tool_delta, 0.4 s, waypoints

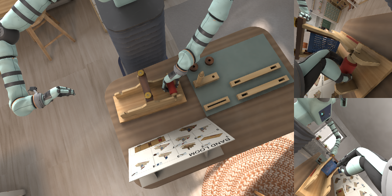R -418 865 312, 68 71 20, 68 -71 20, 0, tips 10 38 101, 19 40 105, 3 43 106. L 14 1037 381, 10 93 -34, 95 0 30, 33, tips 13 -15 104, 17 -61 105, 3 -61 105. Base. Camera 1117, -10 95 30, 99 10 0

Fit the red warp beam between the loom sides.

R500500500t500499500i499500500m501498499 L501500502500499500504t500503500i500497500m500497500 B500500500
